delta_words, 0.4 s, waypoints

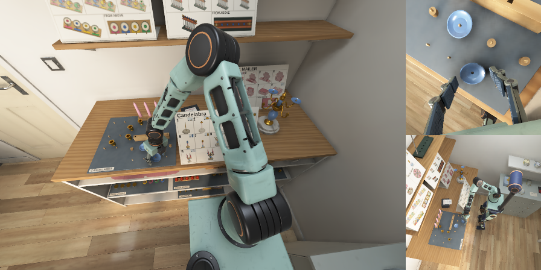R -260 680 360, -26 97 5, 63 13 77, 76. Base. Head -7 53. Camera 715, 0 80 60, 100 0 0

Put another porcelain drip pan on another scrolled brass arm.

R right 0 tipaway 0 close 32
